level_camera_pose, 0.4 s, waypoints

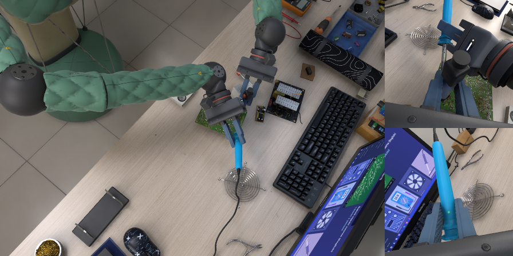R 198 913 353, 39 28 -88, -81 55 -18, 19. L 225 897 484, -28 58 -77, -94 -2 33, 18. Base. Camera 1036, 6 92 39, 100 -7 0
R549728338539528412419555482019 L556724371472558423406498533018 B500500500

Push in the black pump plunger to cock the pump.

R550729339538528412418555482001 L557725371472557423405497532000
